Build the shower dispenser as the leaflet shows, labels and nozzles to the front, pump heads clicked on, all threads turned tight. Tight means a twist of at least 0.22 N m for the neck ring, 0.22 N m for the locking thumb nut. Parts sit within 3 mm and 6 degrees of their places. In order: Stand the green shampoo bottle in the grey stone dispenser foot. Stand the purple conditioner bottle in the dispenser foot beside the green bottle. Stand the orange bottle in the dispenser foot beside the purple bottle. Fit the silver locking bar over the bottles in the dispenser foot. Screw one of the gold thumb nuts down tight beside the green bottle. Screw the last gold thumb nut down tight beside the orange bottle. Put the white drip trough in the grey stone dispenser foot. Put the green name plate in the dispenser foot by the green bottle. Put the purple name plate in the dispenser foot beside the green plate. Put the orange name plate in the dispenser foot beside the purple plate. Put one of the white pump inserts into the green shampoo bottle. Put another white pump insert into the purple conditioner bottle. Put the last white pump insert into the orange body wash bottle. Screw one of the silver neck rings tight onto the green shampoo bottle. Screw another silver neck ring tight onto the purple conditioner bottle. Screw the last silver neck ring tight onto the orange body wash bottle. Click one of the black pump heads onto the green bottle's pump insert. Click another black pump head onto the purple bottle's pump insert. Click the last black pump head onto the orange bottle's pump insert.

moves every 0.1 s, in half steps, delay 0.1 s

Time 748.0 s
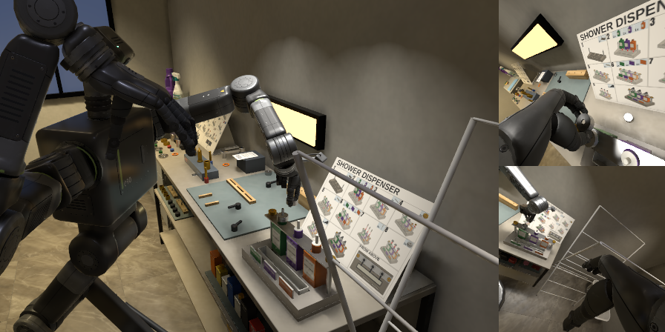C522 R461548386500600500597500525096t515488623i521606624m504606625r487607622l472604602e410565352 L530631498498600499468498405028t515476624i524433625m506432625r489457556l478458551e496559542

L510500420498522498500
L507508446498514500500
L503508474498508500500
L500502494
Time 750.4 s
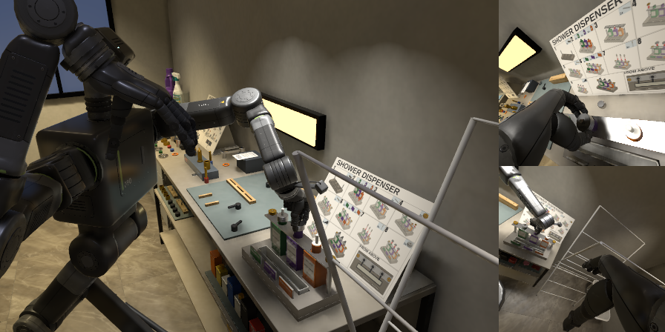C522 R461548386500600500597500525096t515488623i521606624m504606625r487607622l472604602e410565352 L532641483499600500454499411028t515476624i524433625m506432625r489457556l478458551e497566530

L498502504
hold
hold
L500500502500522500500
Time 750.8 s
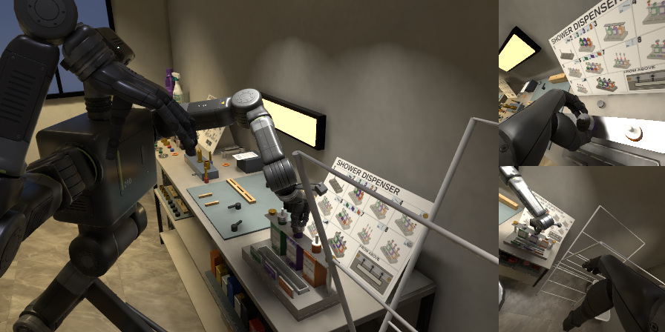C522 R461548386500600500597500525096t515488623i521606624m504606625r487607622l472604602e410565352 L532642483499600500454499411028t515476624i524433625m506432625r489457556l478458551e497566531

L500500502500548500500
L500500502500574500500e498472546
L500500502500592500500
L498500502500602500500
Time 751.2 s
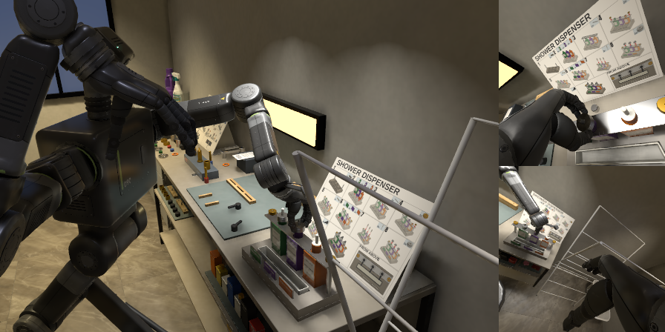C522 R461548386500600500597500525096t515488623i521606624m504606625r487607622l472604602e410565352 L532642483499600501418500443028t516476624i524433625m506432625r489457556l478458551e497562540

L498500500500604500500e492484582
L498500500500602500500
L498500500498602500500e484492583
L498500502498602500500
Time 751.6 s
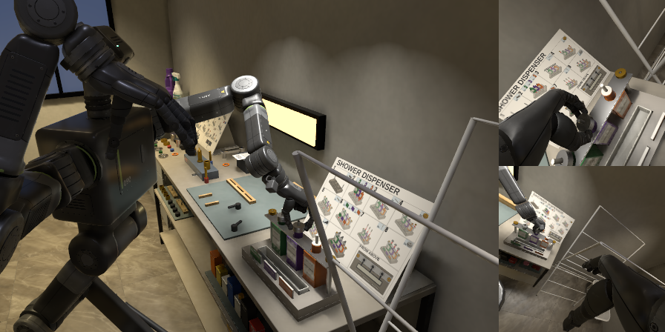C522 R461548386500600500597500525096t515488623i521606624m504606625r487607622l472604602e410565352 L532642483500600501401500515028t516476624i524433625m506432625r489457556l478458551e495559557

L498500502500598500500
L498500502500582500500e486488533
L500500502498566502500
L500500502498556502500t500484496i498508498m501508497
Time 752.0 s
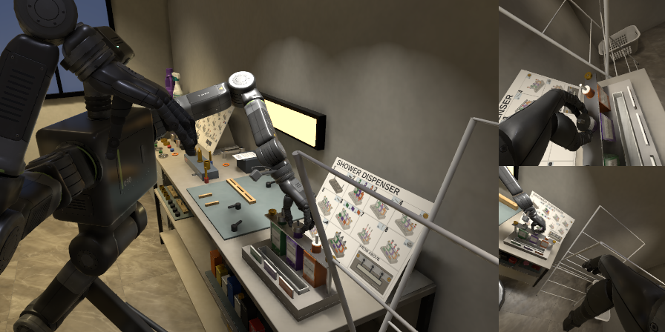C522 R461548386500600500597500525096t515488623i521606624m504606625r487607622l472604602e410565352 L532642483500600501428499570028t516476624i524433625m506432625r489457556l478458551e492557566

L500500502500552500500
L500500502500552498500e503538520
L500500500500552500500e504570534
L500500502498554500500t500482495e505590530
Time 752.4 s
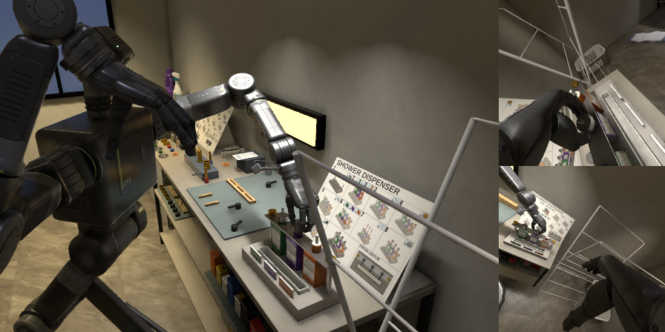C522 R461548386500600500597500525096t515488623i521606624m504606625r487607622l472604602e409565352 L532642482501600501459499591029t515476624i523433625m507433625r489457556l478458551e492565570

L498500502500558500500e505594516
L498500502500570500500i499509498e508600494
L498500502500582500500m499508497e511590470
L498500504500592500500
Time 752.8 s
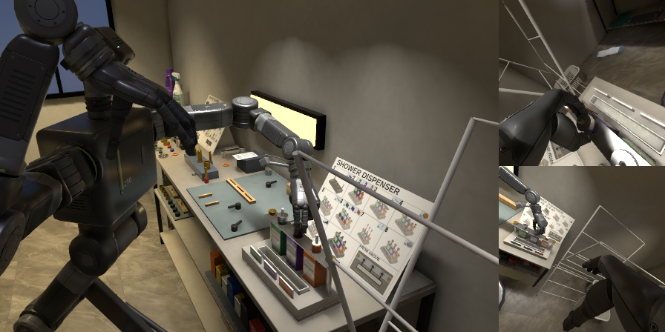C522 R461548386500600500597500525096t515488623i521606624m504606625r487607622l472604602e410565352 L532642483501600500508500600028t515476624i524433625m507432625r489457556l478458551e493584570

L498500504500598500500
L498500502502604500500
L498500500502600500500t500486497i499507499m500507498
L498500500502574500500t500495499i500503499m500503499e512494412
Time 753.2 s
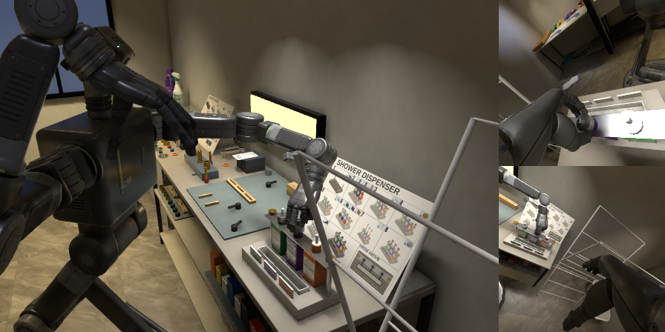C522 R461548386500600500597500525096t515488623i521606624m504606625r487607622l472604602e410565352 L532642483501600499572500569028t515476624i524433625m506432625r489457556l478458551e498589551

L498498502502540500500t500501500i500499500m500499500
L498498504502518498500t500501500
Lt500501500i500498500m500498500
Lt499501500i500497500m500497500
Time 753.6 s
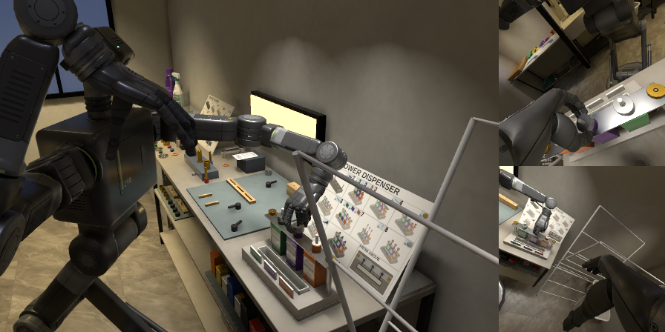C522 R461548386500600500597500525096t515488623i521606624m504606625r487607622l472604602e410565352 L532642483501600499584500555033t516478624i524431625m506431625r489457556l478458551e498588545

Lt499504500i500494500m500495500r500500501l500500501
L500498502500500500500r500501504l500501504
Lm500497500r501503505l501503504
Lt501500500r500502506l501501504
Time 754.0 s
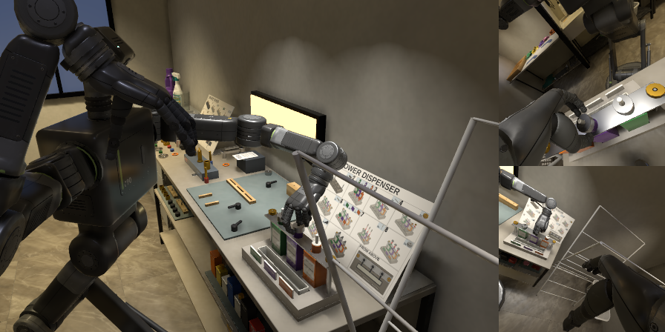C522 R461548386500600500597500525096t515488623i521606624m504606625r487607622l472604602e410565352 L532642483501600500584500555041t515482624i524425625m506426625r490459559l478460554e498588544

L498498502500488500500t500499500r500500504l500500503
L498498504500464500500r500500504l500500503
L498498504500436500500r500500502
L498498504498412500500r500500502l501500502e483496597
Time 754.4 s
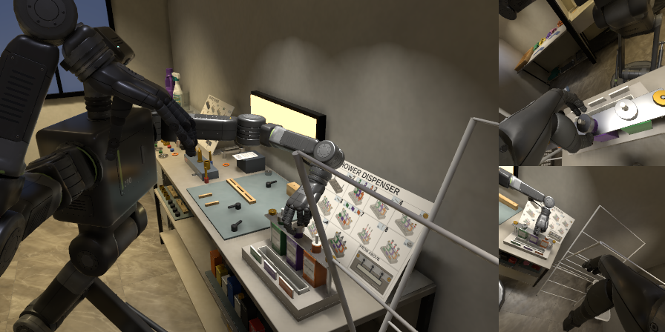C522 R461548386500600500597500525096t515488623i521606624m504606625r487607622l472604602e410565352 L532642483501600501567499574041t515481624i524425625m506425625r490460564l478461558e498589553

L498498504498398500500
L498496504498394500500r500500501l501500501
L498496502496402500500e477460571
L498496500498414500500
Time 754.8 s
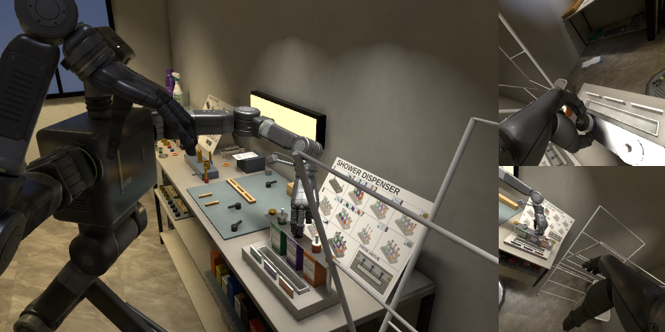C522 R461548386500600500597500525096t515488623i521606624m504606625r487607622l472604602e410565352 L532642483501600501500499600041t515481624i524425625m506425625r490460566l479461559e493584571

L498498500498426500500
L498500500498432500500
L498498502498432500500e496484510
L498496502500432500500
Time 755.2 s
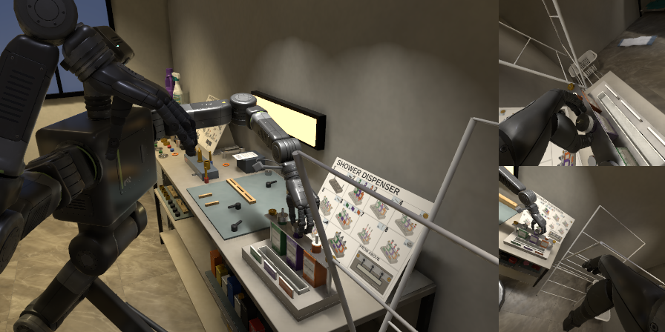C522 R461548386500600500597500525096t515488623i521606624m504606625r487607622l472604602e409565352 L532642483500600500450500587041t515481624i524425625m506425625r490460566l479461559e491577575

L498498502500430500500
L500496500498422500500
L500498500498414500500
L500498502500404500500
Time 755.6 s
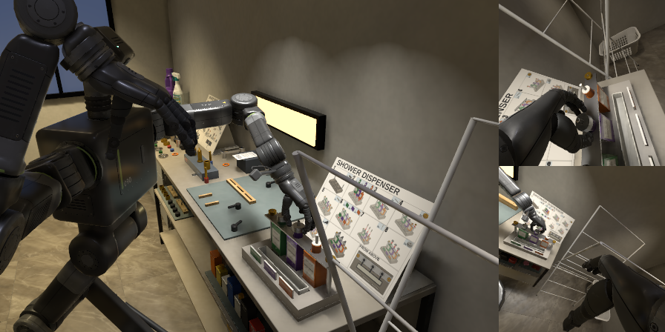C522 R461548386500600500597500525096t515488623i521606624m504606625r487607622l472604602e410565352 L531642483500600500412500547041t515481624i524425625m506425625r490460566l479461559e493578571

L500498500500396500500e526506423
L500500500500390500500
L500498500502390500500e521510403
L498498502502388502500
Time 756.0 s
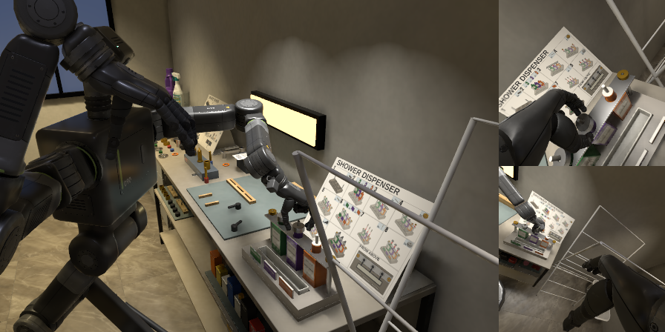C522 R461548386500600500597500525096t515488623i521606624m504606625r487607622l472604602e410565352 L532642483500600499404500471041t515481624i524425625m506425625r490460566l479461559e498580554

L496500502502390502500e509496398
L496502504502392502500e503470398
L498496502502390500500i500501500m500501500e497470402
L498494502500412500500t500495500i500505500m500505500e493482430
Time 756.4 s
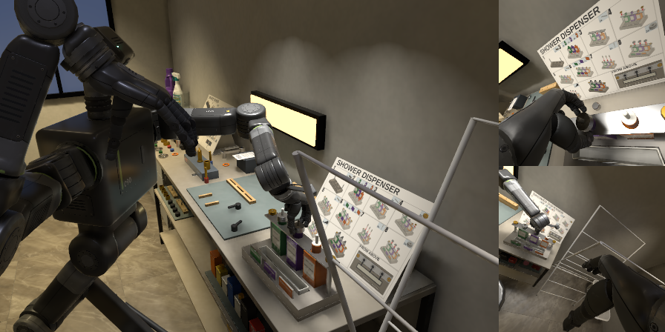C522 R461548386500600500597500525096t515488623i521606624m504606625r487607622l472604602e410565352 L532642483500600500454500411041t515481624i524425625m506425625r490460566l479461559e499577534

L498496502500446502500e494488458
L500498504500476502500t500495500i500505500m500505500
L498500502t500496500i500504500m500504500
L498498502500498500500t501493499i499504499m500504499
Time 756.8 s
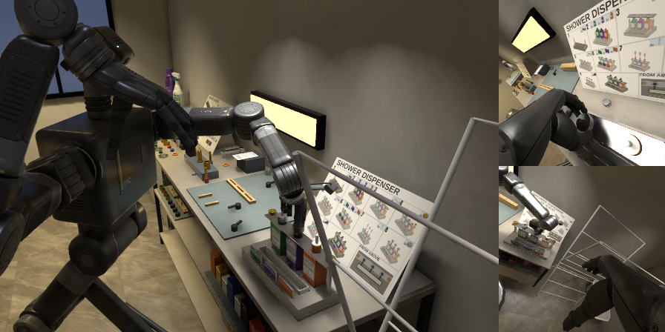C522 R461548386500600500597500525096t515488623i521606624m504606625r487607622l472604602e410565352 L532642483500600500478500402031t515477624i524431626m506431626r490460566l479461559e498575528

L498498502500500500500t502478494i498510497m500510496r500500497l500500498
L498500502500516500500t503468488i498515495m500515493e500486504
L498498502500540500500t503473490i499513496m500513495r500500497l501500497
L498498502500566500500t502476492i499512497m500511496r500500497e500466536
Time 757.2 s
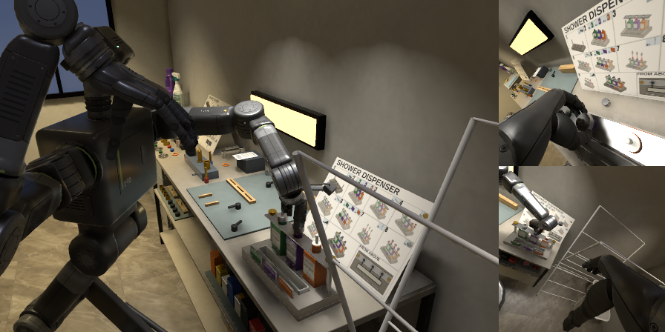C522 R461548386500600500597500525096t515488623i521606624m504606625r487607622l472604602e410565352 L532642482500600500466500406027t516474624i524432625m506432625r490460563l479461557e498573530

L498498504500592500500t501478493l501499498
L498498504500604500500t500480494i498510497m499510496r500500497l500500498
L498498502498606500500t500482495i498509498m499508497l500500498
L500498502498608500500t500484496i498508498r500499497l500500498
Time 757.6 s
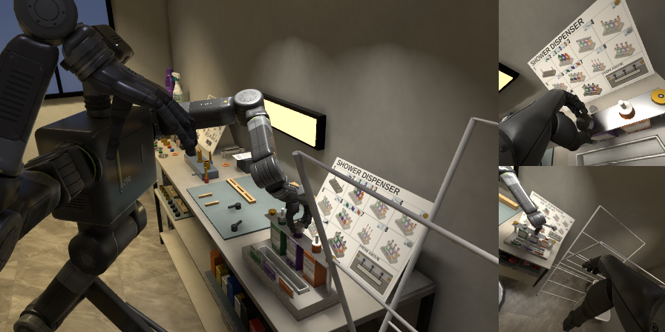C522 R461548386500600500597500525096t515488623i521606624m504606625r487607622l472604602e409565352 L532642483500600500412500452028t516474624i524431625m506432625r490460560l479460554e498567544

L500498502500610500500t500485496m500507498l500499498
L498498502500608500500t499485496r500499498l500499498e484492593
L498498502498608500500r500499498
L498498502498598500500t499484495l500499499
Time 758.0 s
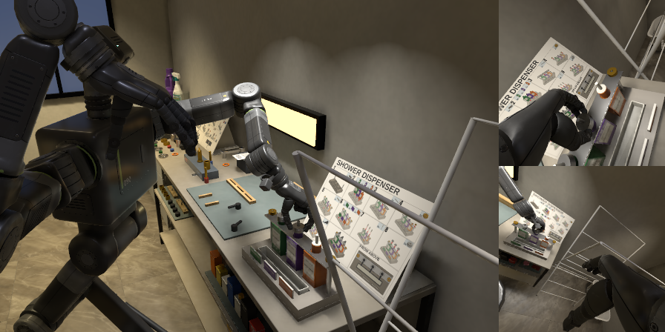C522 R461548386500600500597500525096t515488623i521606624m504606625r487607622l472604602e410565352 L531642483500600501405500531028t515474624i523431625m505431625r490459557l478459552e494566564

L500498504498584500500t500483495i499509498m501508497r499499499e482494547
L502500504498576500500r499499499
L500498502500570500500t500482495i499510498m500509497
L502498502500564500500t501481495
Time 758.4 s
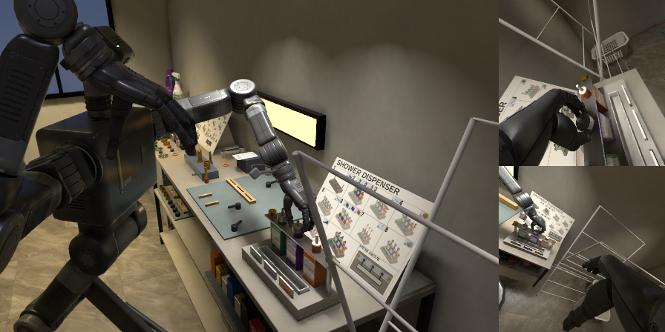C522 R461548386500600500597500525096t515488623i521606624m504606625r487607622l472604602e409565352 L531642483500600501437499578028t515474624i524431625m506431625r490458556l478458551e492565571

L502498502500560500500r500499500e502534510
L502498502498560500500e503568514
L500498502500566500500t500482495i499509497m500508497e504590508
L500498502500574500500e504594492
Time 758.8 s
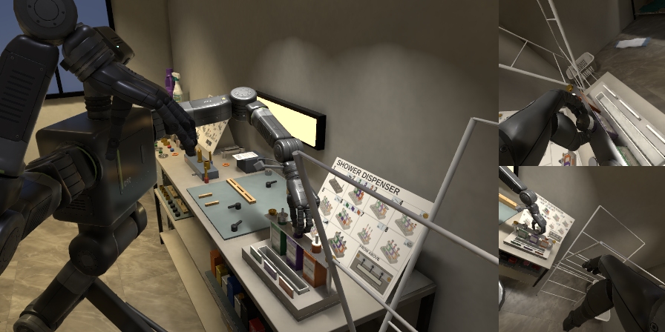C522 R461548386500600500597500525096t515488623i521606624m504606625r487607622l472604602e410565352 L532642483500600501477499597028t515475624i524432625m506432625r490457556l478458551e492577573

L498498502498582500500t500483496i499508498m500507498e509584468
L498500502500594500500t500483495
L498498500500604500500t500482495m500508497
L498498500500610500500i499509498
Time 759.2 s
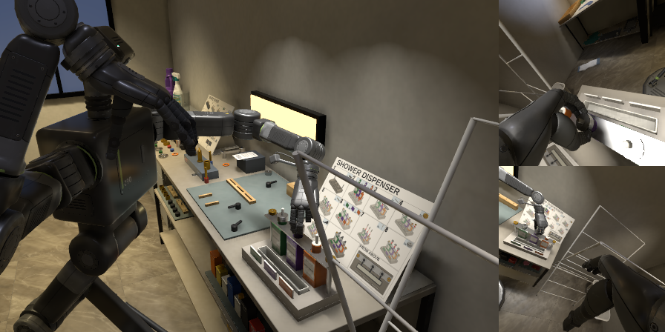C522 R461548386500600500597500525096t515488623i521606624m504606625r487607622l472604602e409565352 L532642483500600500542500591028t515474624i524431625m505431625r490457556l478458551e495590562

L498498500500604500500t500488497i499506499m500506498
L498498500500574498500t500496499i500502499m500502499
L498498500502538498500t500501500i500499500m500499500
L498498502502516498500t499501500i500498500m500498500
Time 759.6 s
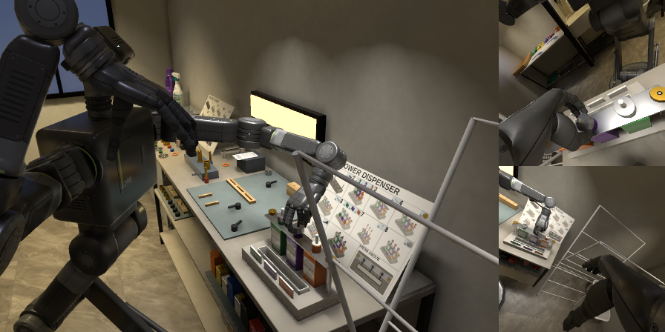C522 R461548386500600500597500525096t515488623i521606624m504606625r487607622l472604602e410565352 L532642483499600499583501556030t516476624i524431625m505431625r490457556l478458551e498590545

Lt499501500i500498500m500497500
Lt499501500i500497500m500497500
Lt499503500i500496500m500496500
hold
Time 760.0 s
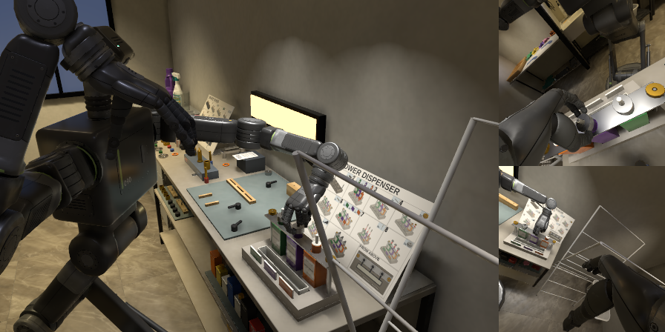C522 R461548386500600500597500525096t515488623i521606624m504606625r487607622l472604602e409565352 L532642483500600500584500554036t515479624i524427625m505427625r490457556l478458551e498590544

Lt500502500
hold
L500498504500496500500r500500503l500500502
L500498504500474500500r500500504l500501503e499496530
L498498502500448500500m501500500r500502506l501502506
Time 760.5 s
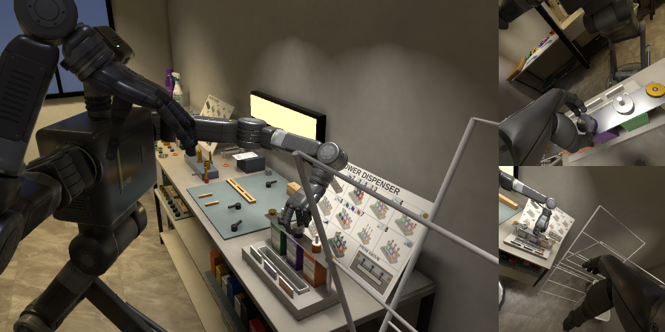C522 R461548386500600500597500525096t515488623i521606624m504606625r487607622l472604602e409565352 L532642482500600500582500557040t515481624i524426625m505426625r490457558l478458552e498590546

L498498504500420500500r500501503l500501504
L498498504500400500500r500500503l500500503e479498605
L498496504498396500500r500500502l500500502
L498496502498400498500r500500502e476470583
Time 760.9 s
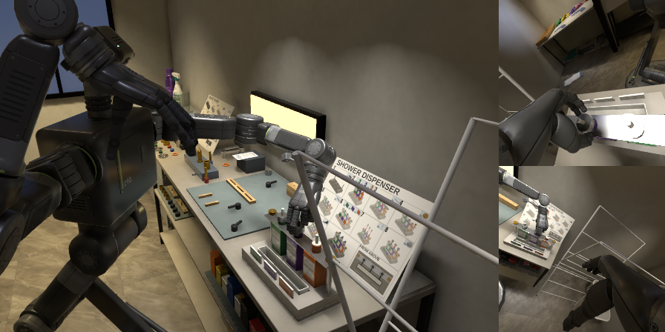C522 R461548386500600500597500525096t515488623i521606624m504606625r487607622l472604602e410565352 L532643483500600501534499594040t515481624i524426625m506426625r490458563l478460557e494589566

L498498502498410498500
L498498502498422500500r500501501l501500501e486458539
L498498502498428500500
L498496500498430500500r500501501l501501501e496456510
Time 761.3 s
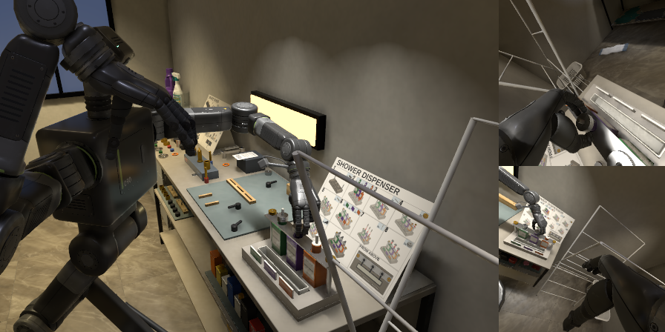C522 R461548386500600500597500525096t515488623i521606624m504606625r487607622l472604602e409565352 L532642483500600501473499596040t515481624i524426625m506426625r490459565l478460559e491580575

L496498500498432500500r500501501
L498498502500432500500
L498500502500430500500e507492484
L500498500500420500500
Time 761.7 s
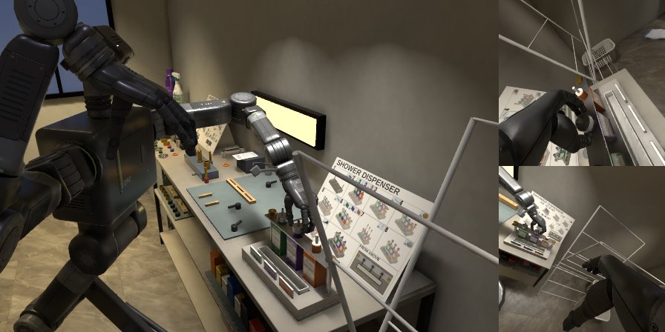C522 R461548386500600500597500525096t515488623i521606624m504606625r487607622l472604602e409565352 L532642483500600501430499571040t515481624i524426625m506426625r490460566l479461560e492576573

L500496500500408500500
L500498500500398498500e525506431
L500498500500390498500
L500498500500386500500e523508403
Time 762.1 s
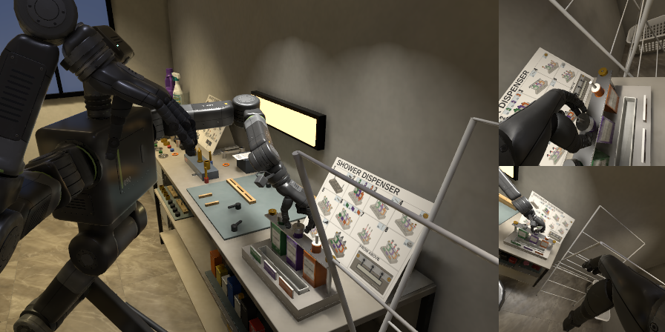C522 R461548386500600500597500525096t515488623i521606624m504606625r487607622l472604602e410566352 L532643483500600500401500511040t515481624i524426625m506426625r490460566l479461560e497578560

L498496500500386500500
L498500502502386500500e511514396
L496502504502386502500t500499500i500501500m500501500e505492394
L496498502502412502500t500495500i500505500m500505500e498476422
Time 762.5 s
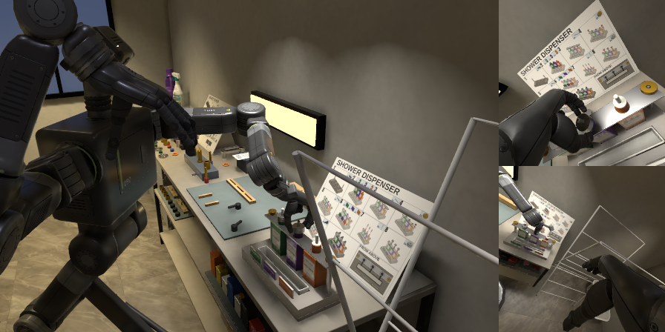C522 R461548386500600500597500525096t515488623i521606624m504606625r487607622l472604602e410566352 L532643482501600500425500433040t515481624i524426625m506426625r490460566l479461560e499579540

L498494502500448500500
L496498504500476502500t500496500i500505500m500505500
Lt500499500i500504500m500499500
Lt501490498i499504499m500505498l500500499
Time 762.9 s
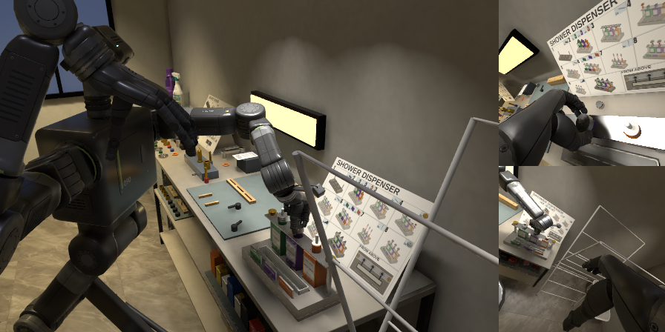C522 R461548386500600500597500525096t515488623i521606624m504606625r487607622l472604602e410565352 L532642483500600500453500412031t515477624i524431625m507430625r490460566l479461560e499577534

L498500502500502500500t502475493i498510497m499512496r500500497l500500498
L498500502500518500500t503471490i498512496m499514495l501500497
L500498502500542500500t502478493i499511497m499512496r500500497
L500498502500572500500t501480494i499510498m500511497r500500497l501499497e502478548
